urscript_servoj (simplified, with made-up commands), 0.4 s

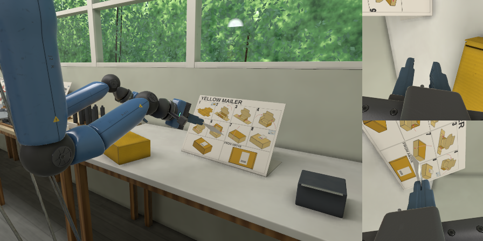R joints -25 -5 113 -35 -47 -54, 574 -88 211, 93 -3 -37, 37 -1 93, 0. L joints 0 -10 126 0 -70 -92, 513 213 180, 71 -1 -71, -70 3 -71, 28. Torso joints 736. Base. Camera 55 -726 405, 55 80 -23, 82 -57 1
right: servoj([-0.4346, -0.0942, 1.9692, -0.6027, -0.8225, -0.9480])
right: rq_move(254)
left: servoj([-0.0067, -0.1794, 2.1905, 0.0017, -1.2228, -1.5974])
left: rq_move(179)
set_torso([0.736])
set_base([0.000, 0.000, 0.0000])

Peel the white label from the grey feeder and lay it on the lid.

right: servoj([-0.4301, -0.0941, 1.9679, -0.5975, -0.8195, -0.9517])
left: servoj([-0.0114, -0.1773, 2.1886, -0.0029, -1.2237, -1.5934])
set_base([-0.080, 0.052, 0.0640])
